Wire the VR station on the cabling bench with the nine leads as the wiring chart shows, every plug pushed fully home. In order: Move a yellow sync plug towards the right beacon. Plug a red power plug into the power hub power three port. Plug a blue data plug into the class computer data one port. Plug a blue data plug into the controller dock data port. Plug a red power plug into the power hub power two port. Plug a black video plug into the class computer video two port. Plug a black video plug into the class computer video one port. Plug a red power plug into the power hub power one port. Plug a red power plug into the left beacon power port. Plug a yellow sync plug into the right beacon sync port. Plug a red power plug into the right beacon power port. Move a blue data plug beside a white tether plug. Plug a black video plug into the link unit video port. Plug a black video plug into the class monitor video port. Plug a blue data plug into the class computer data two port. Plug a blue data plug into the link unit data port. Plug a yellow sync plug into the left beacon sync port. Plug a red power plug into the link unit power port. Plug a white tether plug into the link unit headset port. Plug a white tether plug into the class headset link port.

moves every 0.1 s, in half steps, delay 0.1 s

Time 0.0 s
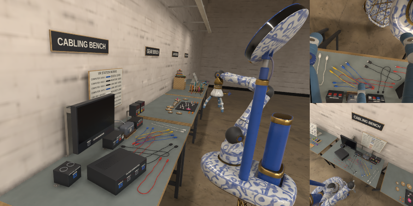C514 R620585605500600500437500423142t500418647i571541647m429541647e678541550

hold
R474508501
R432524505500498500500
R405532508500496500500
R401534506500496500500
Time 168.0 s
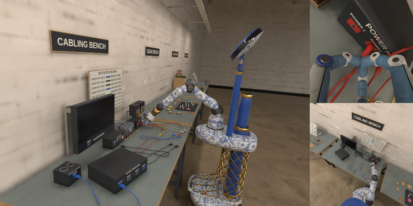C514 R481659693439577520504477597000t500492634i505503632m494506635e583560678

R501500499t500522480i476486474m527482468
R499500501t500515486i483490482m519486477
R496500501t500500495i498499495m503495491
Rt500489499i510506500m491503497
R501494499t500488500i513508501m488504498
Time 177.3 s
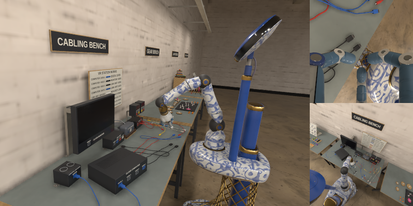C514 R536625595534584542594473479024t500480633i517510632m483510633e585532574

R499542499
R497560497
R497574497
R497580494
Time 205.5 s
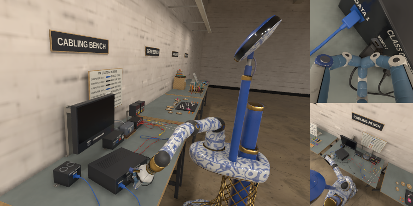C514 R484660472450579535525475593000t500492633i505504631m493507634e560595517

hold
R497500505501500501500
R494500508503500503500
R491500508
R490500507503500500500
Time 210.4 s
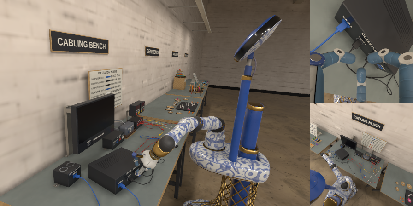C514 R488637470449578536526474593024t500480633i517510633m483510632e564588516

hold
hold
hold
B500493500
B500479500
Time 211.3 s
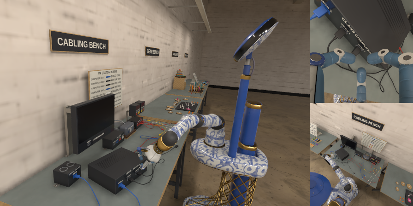C514 R494637489449578537527473593024t500480633i517510633m483510632e570588535

B500446500
B499451499
B499459500
R499500499 B500472500
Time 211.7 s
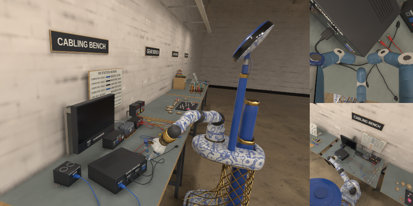C514 R500637508449578537527474593024t500480633i517510633m483510632e576588551

B500487500
hold
hold
hold
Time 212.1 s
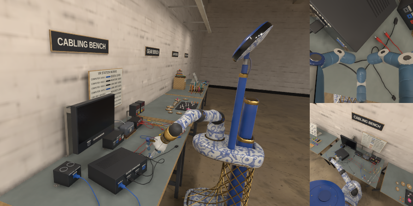C514 R502637512449578537526474593024t500480633i517510633m483510632e578588558

hold
hold
R500482500
R500464500
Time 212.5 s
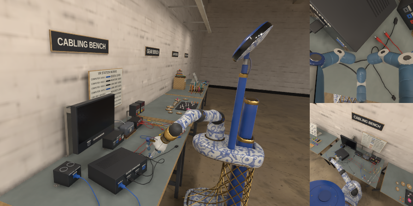C514 R502637512449578537526473593024t500480633i517510633m483510632e578588558

R501454501
R501454501
R501462501
R501474501
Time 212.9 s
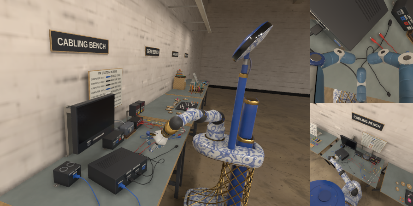C514 R502627512449578536526474593024t500480633i517510633m483510632e580589556

R500486503
hold
hold
hold
R499500501
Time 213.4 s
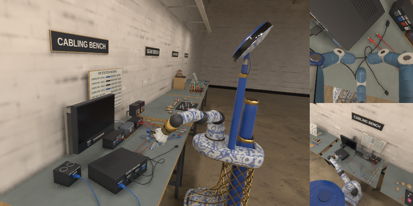C514 R502625513449578537526474593024t500480633i517510633m483510632e582590554

R494498505504498502500e495492510
R488494511508494503500e491482514
R481490517512492505500
R475490523517488507500
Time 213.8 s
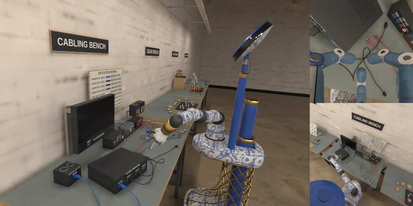C514 R500624514447576538525471592024t500480633i517510633m483510632e581589555

R467486527522486507500
R463482536526484509500
R460482536531480507500
R458480543536476508500
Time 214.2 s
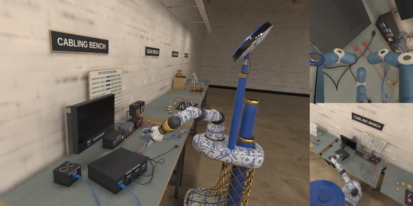C514 R493621520439566544517457589024t500480633i517510633m483510632e578585559

R456480547541474509500e479462543
R456478553545472508500e478460547
R456480556549470504500e482460549
R460484557554468503500e486458550
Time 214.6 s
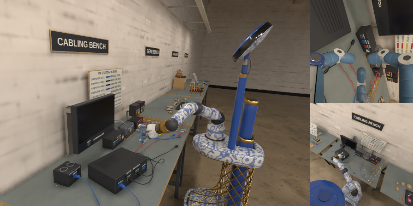C514 R483616530426547548505432574024t500480633i517510633m483510632e574577568

R466482546558460502500e493452552
R476470497559440500500e509440546
R500456416561414499500e531428531
R539450349561398499500e551424518
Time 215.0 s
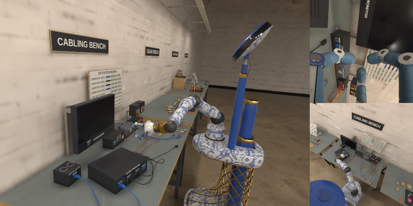C514 R474609534408524530485406530024t500480633i517510633m483510632e575562580

R579456322561390499500e563426513
R605474336564392499500e561434517
R605494371572396502500e550446523
R575510416579404510500e527466524
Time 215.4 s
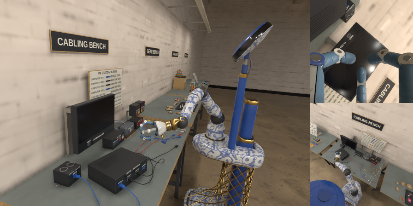C514 R490602501407524472483405475024t500480633i517510633m483510632e585551582

R539520457580410517500e506482524
R509526492577416520500e490494525
R486530526560428513500e476504527
R457532568530456486500e464512532
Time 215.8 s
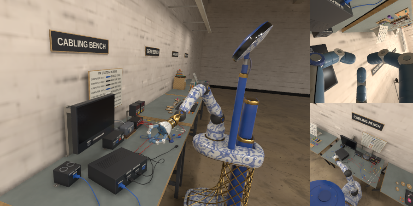C514 R501607489435544438529438427024t500480633i517510633m483510632e588546586

R429532607500498449500e457520536
R421528622481532431500e456522534
R428522621476548428500e460522533
R439518614477552432500e464522532
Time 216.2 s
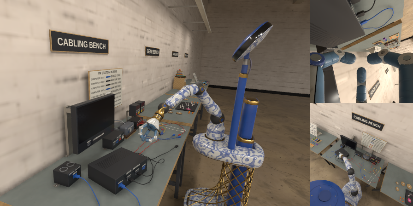C514 R489615509456563436517435426024t500480633i517510633m483510632e580549594

R450520612479552438500e469520531
R459518610482552441500e473518530
R467516604486550445500e476518530
R475514601488548451500e480518529
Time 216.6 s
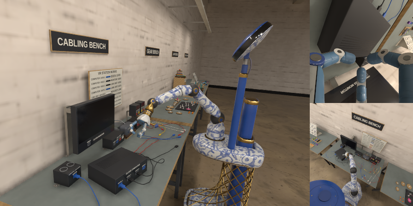C514 R476620537466574442449433446024t500480633i517510633m483510632e571554602

R482512594490546456500e483516526
R487510584491542460500e485514525
R492510575494538463500e485512522
R495508566496532469500e488510519
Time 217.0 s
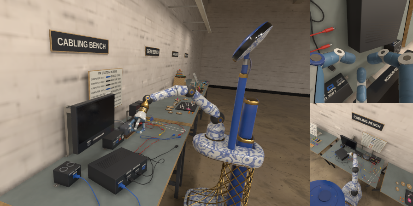C514 R473623555472579446419450470024t500480633i517510633m483510632e569556607

R497506556496528474500e491508516
R500506545497524479500e494508514
R501504534499516484500
R500502521499510490500
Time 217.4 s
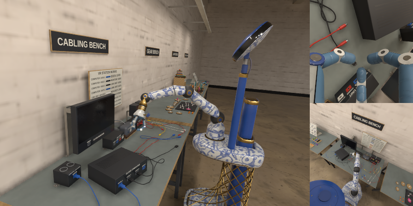C514 R472624568477583449406468491024t500480633i517510633m483510632e566558611

R499500511499506496500
hold
hold
hold
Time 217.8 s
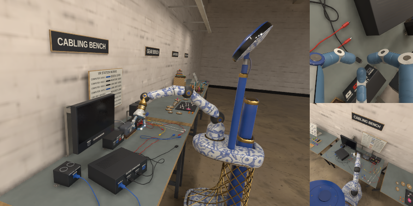C514 R472625571478584450404473496024t500480633i517510633m483510632e566559612

R501520501
R501542501
R501562504
R503574503
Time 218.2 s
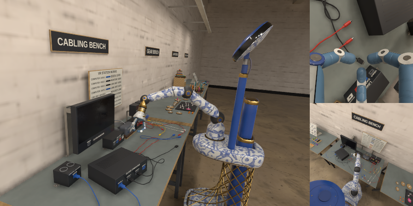C514 R472631571478584450404473496024t500480633i517510633m483510632e565560612

R504580504
R503578506
R500570503
R499560499
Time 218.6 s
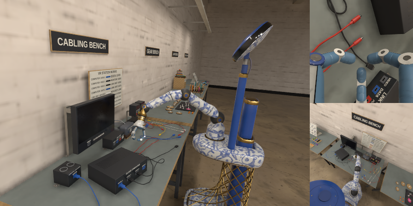C514 R473648572478584450404473496024t500480633i517510633m483510632e562564613

R499546493
R499530493
R499514496
hold
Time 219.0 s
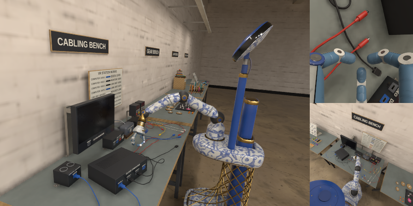C514 R472657571478584450404473496024t500480633i517510633m483510632e559569613

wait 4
R500498500
hold
hold
hold
R496506490
R491514475
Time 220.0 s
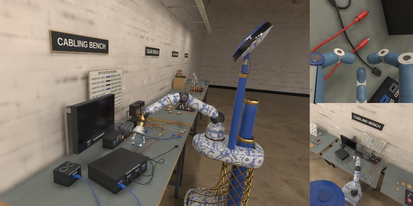C514 R472657571478584450404473496024t500480633i517510633m483510632e559569613

R488522463
R487528458500502500500
R489528464
R492528473
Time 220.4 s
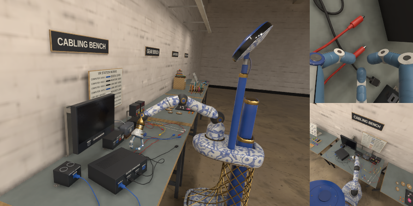C514 R470663563478584450404473497024t500480633i517510633m483510632e556577608

R495526486
R499520496
R500510500
hold
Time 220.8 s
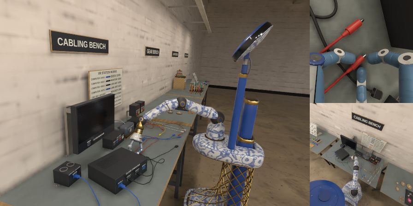C514 R469668560478584450404473497024t500480633i517510633m483510632e555580607

hold
Rt500505500i496497500m504498500
hold
Ri496497500m504497500
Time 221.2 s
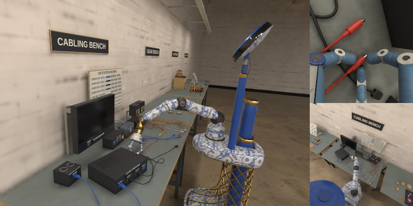C514 R469668560478584450404473497019t500483633i515509633m485509632e555580607

Rt500504500i495497500m504497500
Rt500504500m504497500
Rt500499500i495497500m501500500
Rt500503498i495497497m505497497
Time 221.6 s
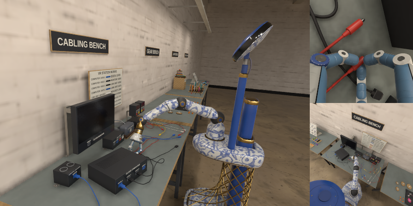C514 R469668560478584450404473497011t500486633i511506633m488507633e555580607

Rt500504497i495497496m506496496
Ri495498496
Rt500505497
R500498500t500506497i497498498m506495495
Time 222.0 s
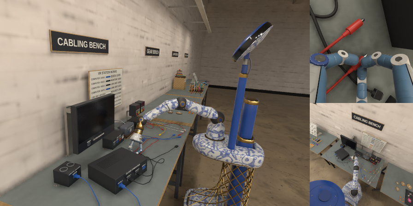C514 R469668560478584450404473497008t500486633i507504630m489508633e555580607

R500496500i497498498m507495494
R503488500500498500500t500507496i496498498m508494494
R507478499500492500500m508493494
R520474495500482500500
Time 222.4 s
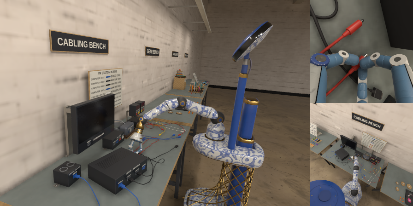C514 R469666560478584450404473496005t500487633i505503628m490509633e555579607

R537480494500474500500
R549486491500468500500
R551492491500466500500t500507495i498499500m508492493
R551498491501466499500t500508495i497499500m509491492
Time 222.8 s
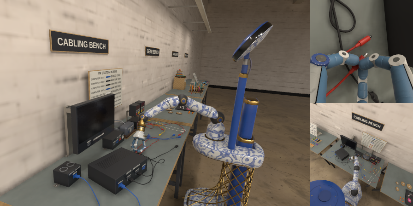C514 R478662558489584446407472476004t500487633i503502627m491509633e557575609

R553498493500466497500t500509494i497498499m510491491
R553500493500466497500
R553500490500466500500t500510494i497498500m510489491
R553502490500466500500m509489491
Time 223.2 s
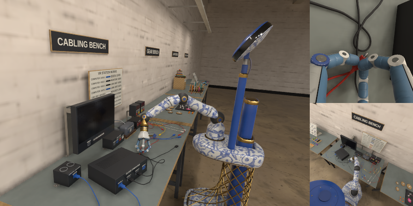C514 R490662557503584446416472453002t500487633i502501626m492509633e558572611

R551502491500466497500e503496492
R547508493500468497500
R539516492500470500500
R527520494500476500500t500509494i499500501m507489492
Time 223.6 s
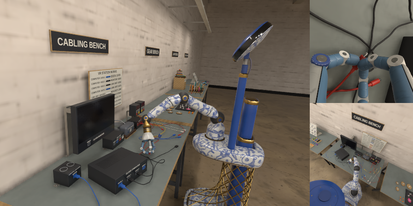C514 R501664555516584448430472434001t500488634i502501627m493509634e559570610

R511522498501484499500t500507495i501501503m505489493
R501518499500492497500
hold
R501502501500500500500i500500502m506489492
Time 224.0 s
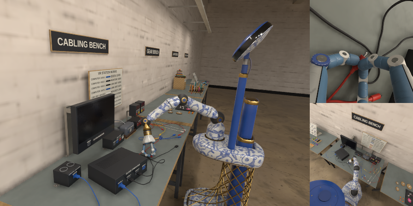C514 R504667554522584450437473427002t500487634i502501627m492509634e557574609

Rt500508494i499500501m507489491
Ri500500501
R499500501t500504497m504494496
Rt500500501i499500500m500499500
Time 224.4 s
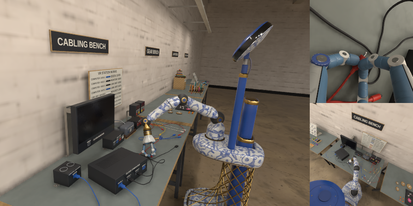C514 R504667555522584450437473427002t500487634i502501627m492509634e557574609

Rt500499500i501500500m499500500
Rt500498500i502501500m498501500
Rt500497499i503502500m497501499
Rt500497500m497502500
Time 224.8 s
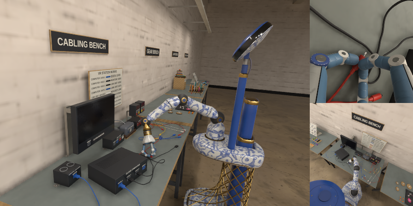C514 R504668555522584450437473427005t500486634i503502627m491510634e557574609

Rt500493500i510506503m492503500
Rt500495499i511506504m493501499
Rt500497499i510506504m495500499
Rt500500499m498499499
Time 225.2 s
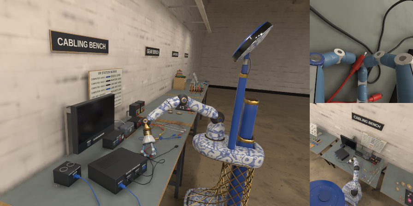C514 R504668555522584450437473427021t500480633i513507630m484511633e557574609

hold
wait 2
R500498500i501500501
R500484500
R500464500
